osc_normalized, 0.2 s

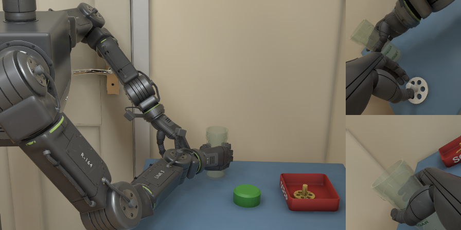R 494 242 897, 17 97 -16, 98 -17 1, 24, tips 13 17 103, 18 56 104, 3 51 104, -10 59 101, -22 67 92. L 366 267 858, 0 0 -100, -90 44 0, 15, tips 13 -26 105, 17 -54 106, 4 -54 105, -11 -55 102, -23 -57 92. Base. Camera 287 -1091 1466, 6 94 -34, 100 -6 1

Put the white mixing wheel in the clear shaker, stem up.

[0.000, 0.000, 0.000, 0.000, 0.000, 0.000, 0.77, -0.006, 0.001, 0.006, 0.000, 0.000, 0.000, 0.000, 0.000, 0.000, 0.000, 0.000, 0.000, 0.024, 0.007, 0.000, 0.002, 0.001, -0.008, 0.000, 0.000, 0.000, 0.87, 0.000, -0.019, 0.000, 0.000, 0.019, 0.000, 0.000, 0.016, 0.000, 0.000, 0.016, 0.000, -0.005, 0.022, 0.000, 0.000, 0.000, 0.000]
